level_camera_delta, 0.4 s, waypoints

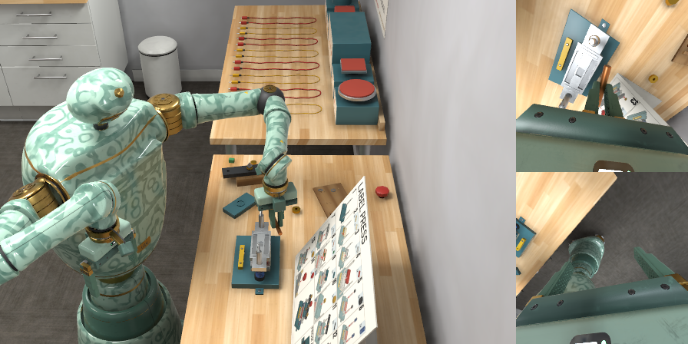R -345 1004 954, 0 100 0, -55 0 -84, 110. L 18 1199 1325, 1 100 -1, 97 -1 25, 11. Base. Camera 2147, -2 61 79, 100 3 0

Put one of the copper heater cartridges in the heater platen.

R500500500 L470534483499534500490 B500500500
